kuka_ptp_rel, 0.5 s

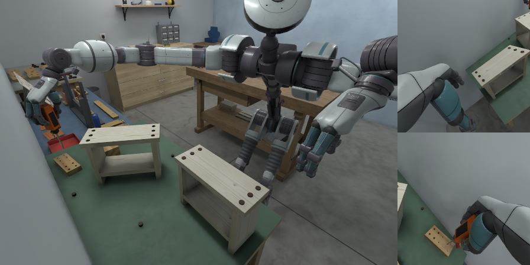R joints 118 65 -81 69 92 -60 -10, 859 -600 240, 1 -2 -100, 98 21 1, 36, tips 9 32 151, 30 85 154, 7 92 155. L joints 127 84 -77 131 86 -75 34, 565 339 335, 0 -1 -100, -97 25 0, 100, tips 21 3 153, 30 -118 155, 6 -118 154. Torso joints 424. Base. Camera 1047 360 646, -65 -54 -53, -64 77 0

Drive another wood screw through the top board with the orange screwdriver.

R: PTP_REL {A1 -0.53, A2 0.15, A3 -1.99, A4 -0.03, A5 0.92, A6 2.31, A7 -0.06}
R: GRIP(21.0)
L: PTP_REL {A1 0.28, A2 -0.05, A3 0.24, A4 -0.02, A5 0.22, A6 -0.27, A7 0.01}
L: GRIP(99.9)
SET_torso({t1 -2.2})
